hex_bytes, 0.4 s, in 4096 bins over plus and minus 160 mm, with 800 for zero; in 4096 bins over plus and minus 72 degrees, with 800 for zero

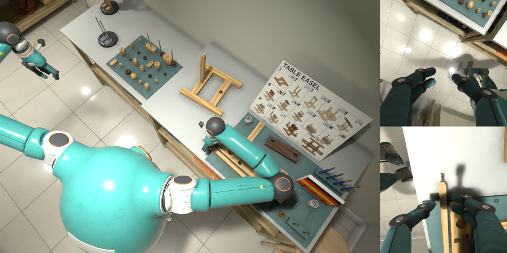R 81 1033 308, 1 100 1, 70 -1 72, 30, tips 0 -24 145, 12 23 147, -12 23 147. L -597 801 539, 0 100 0, 95 0 -32, 30, tips 0 25 146, 12 -23 147, -12 -23 147. Base. Camera 1102, -2 93 36, 100 2 0

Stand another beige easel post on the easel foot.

80180681180A8027F8C38800800800800800800800800800800800800800800800C26800800800800800800800800800800800800
